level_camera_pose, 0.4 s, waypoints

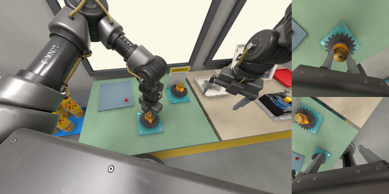R 297 331 238, 0 100 0, 79 0 -61, 110. L 21 495 259, 0 100 0, 73 0 -68, 39. Camera 1436, 0 80 60, 100 0 0
R574583310500600500579500439110 L505624315500600500573500432039

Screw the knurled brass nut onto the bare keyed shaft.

L505624315500600500484500401000
